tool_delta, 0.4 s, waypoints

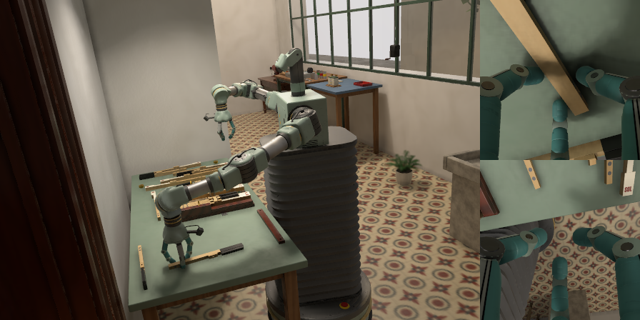R -144 550 2086, 0 100 0, 45 0 89, 32, tips 0 -24 147, 20 12 147, -21 12 146. L -302 756 1230, 0 100 0, 35 0 -94, 39, tips 0 28 147, 24 -14 146, -24 -14 146. Base. Camera 771, -4 31 95, 99 12 0

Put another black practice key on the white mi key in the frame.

R500500500500500500501t500500500i500500500m500500500 L500500500500500500477t500486496i486509495m515509495 B500500500
